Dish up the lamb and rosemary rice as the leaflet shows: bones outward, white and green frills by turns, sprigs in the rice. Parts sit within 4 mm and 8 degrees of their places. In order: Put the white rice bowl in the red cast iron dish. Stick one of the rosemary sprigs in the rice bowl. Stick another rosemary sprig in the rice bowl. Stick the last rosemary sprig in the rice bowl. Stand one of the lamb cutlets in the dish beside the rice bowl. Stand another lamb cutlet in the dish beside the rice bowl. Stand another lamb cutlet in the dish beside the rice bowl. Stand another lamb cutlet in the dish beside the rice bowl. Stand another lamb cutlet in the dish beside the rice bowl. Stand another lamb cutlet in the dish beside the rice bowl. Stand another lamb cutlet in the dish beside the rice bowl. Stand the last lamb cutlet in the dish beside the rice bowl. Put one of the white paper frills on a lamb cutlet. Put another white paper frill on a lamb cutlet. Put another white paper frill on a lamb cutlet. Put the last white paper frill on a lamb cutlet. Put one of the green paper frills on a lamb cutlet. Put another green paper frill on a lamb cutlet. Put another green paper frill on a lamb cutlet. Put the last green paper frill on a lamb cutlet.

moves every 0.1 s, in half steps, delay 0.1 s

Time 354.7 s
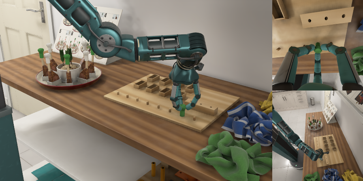C523 R540622506500600499524499403019t500482652i517510652m486508652e478557484

R499464503
R493448509500498500500
R483440524
R466436550499496503500
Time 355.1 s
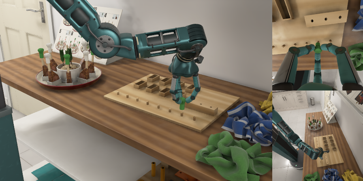C523 R539614507501600499525499403019t500482652i517510652m486508652e477558485

R450438575498494505500
R434446596496492506500
R427456605496492506500
R420464610498490505500
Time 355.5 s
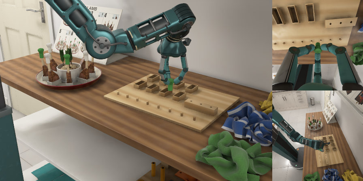C523 R528602523498600497529498404019t500482652i517510652m486508652e473560491

R418468609500488504500
R417470607500486504500
R414472606500484504500
R412474605501482504500
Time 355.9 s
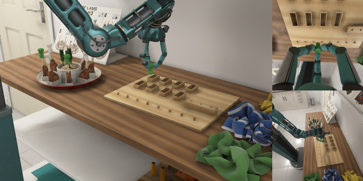C523 R511595545496600496537498407019t500482652i517510652m486508652e466562501

R410474606501480502500
R407474604501480502500
R406474601501480502500
R405476597501482502500
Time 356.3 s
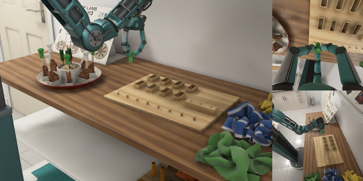C523 R492590567496600495550498413019t500482652i517510652m486508652e461561512

R403476598500484500500
R403476598500486500500
R402476596500488500500
R399478595503492501500
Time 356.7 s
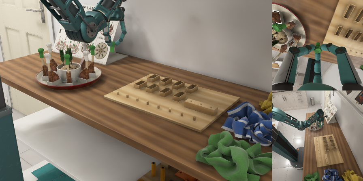C523 R472585587496600494559497419019t500482652i517510652m486508652e454558524

R397478594502494499500
R395480590
R393480590502500499500
R393484589504504499500
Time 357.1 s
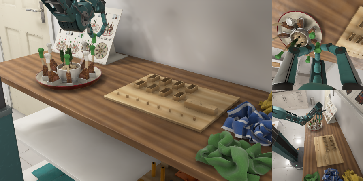C523 R451581606497600493562497422019t500482652i517510652m486508652e446551537

R393488589505506496500
R391498585505506496500
R396508581506508498500
R414522565507508497500
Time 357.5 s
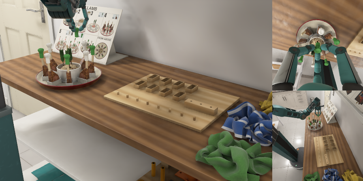C523 R429580623499600495559497419019t500482652i517510652m486508652e434543548

R436536551507506497500
R464544529
R485542512
R500526504
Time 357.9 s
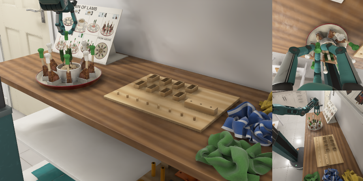C523 R417587632501600498556498417019t500482652i517510652m486508652e426536553

hold
hold
R502500499
hold
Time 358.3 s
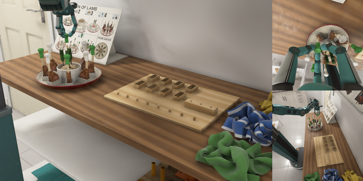C523 R417589633501600499556499417019t500482652i517510652m486508652e426537553

hold
hold
R502500499
hold
Rt500508496i491494495m510494494
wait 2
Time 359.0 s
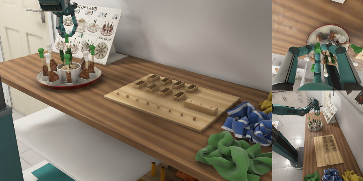C523 R417589633501600499556499417019t500482652i517510652m486508652e426537553

R500502500502500499500
R499504498
R499508496503500501500
R499510498
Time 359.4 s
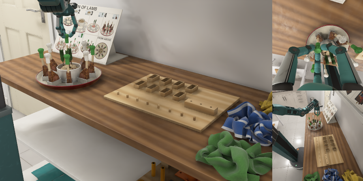C523 R417589633501600500556499417019t500482652i517510652m486508652e426538552

R502512499
R502512499
R500512500
R500512500i491493496m510494495
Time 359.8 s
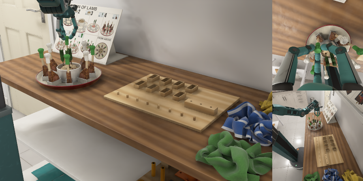C523 R417592632500600500556500417019t500482652i517510652m486508652e426539552

R500512500
R500512500
R500512500
R500512500
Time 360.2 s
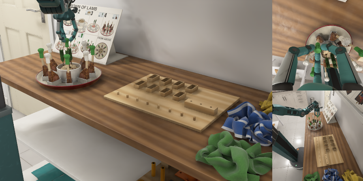C523 R417595632500600500556500417019t500482652i517510652m486508652e426539551

R500512500
R500512500
R500510500
hold
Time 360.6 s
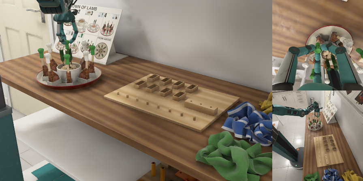C523 R417597632500600500556500417019t500482652i517510652m486508652e426539551

hold
Ri491493495
Ri491493495
Ri491493495
Ri491494496
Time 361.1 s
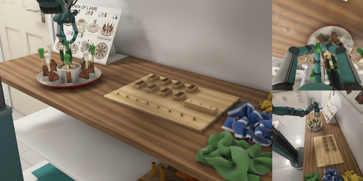C523 R417597632500600501556500417019t500482652i517510652m485508652e426539551

Rt500504498i496497498m505497498
Rt500499500i500500501m500500501
Ri501500500m499501500
Rt500498500i501501500m499501500
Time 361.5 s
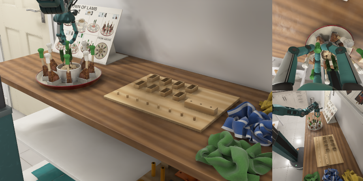C523 R417597632500600501556500417022t500481652i518510653m485509653e426539551

Rt500498500i502501499m498501499
Rt500497500i503502500m497502500
hold
Rt500498500i501501500m497502500
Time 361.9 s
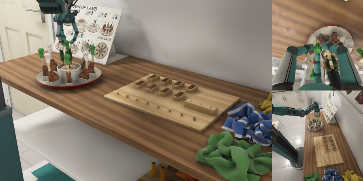C523 R417598632500600500556500417027t500478652i520512652m482510652e426539551

Rt500498500
Rm498501500
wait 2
R500482500t500496500i504502500m496502500
R497462499t500491500i508505500m492505500
